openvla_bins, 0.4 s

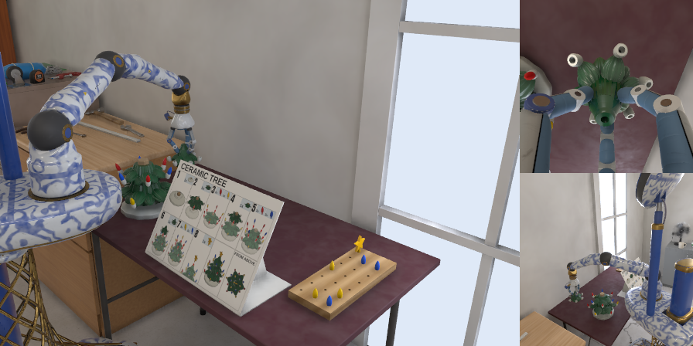R -296 -94 1897, 0 93 38, 94 -12 31, 33, tips 0 -26 146, 20 12 145, -21 14 146. Base. Camera 1514, 1 -93 -37

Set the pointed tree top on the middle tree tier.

110 85 72 129 104 119 33 128 128 128 128 128 127 129 128 127 128 128 128
